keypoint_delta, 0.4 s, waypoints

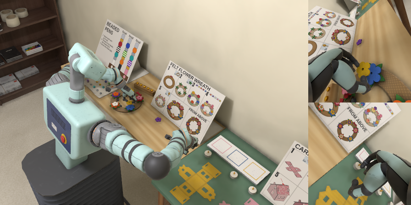R 173 1141 938, 1 100 1, 70 -1 72, 21, tips 13 16 91, 14 63 91, 5 37 62. L -144 1199 1348, 3 100 -1, -94 4 35, 16, tips 14 -18 90, 14 -57 92, 5 -37 59. Base. Camera 1253, 0 66 75, 100 0 0

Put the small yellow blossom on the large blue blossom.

R500500500503500503496500497t500500500i500500500m500500500 L500506500505501498496501501t500499500i500502500m500500501 B500500500
